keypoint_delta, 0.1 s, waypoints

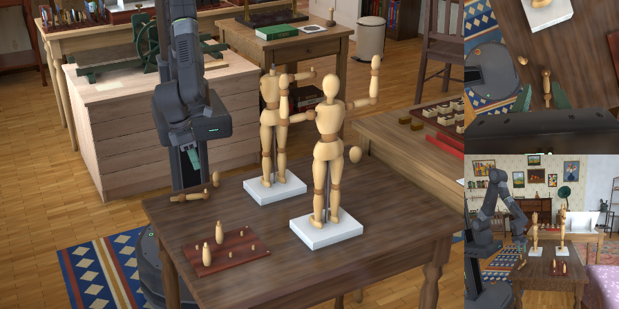R -146 774 1445, 24 97 4, 17 0 -99, 39. Base. Camera 1638, -2 46 89, 100 5 0

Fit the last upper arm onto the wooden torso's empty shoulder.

R473566485503501498501499498 B500501500
